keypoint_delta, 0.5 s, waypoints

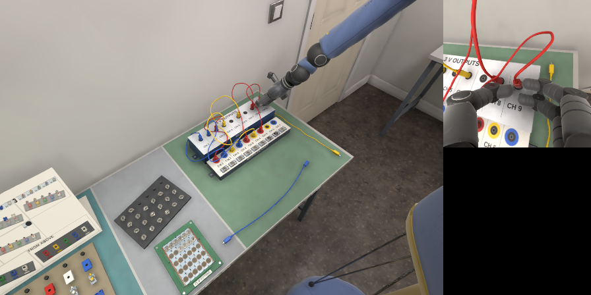R 157 831 919, -53 82 24, 66 21 72, 11, tips 0 -18 159, 15 18 160, -15 12 158. Base. Camera 921, -3 79 62, 100 4 0

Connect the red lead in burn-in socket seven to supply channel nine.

R506488497489496488509502510t500495500i500503500m500518503 B500500500
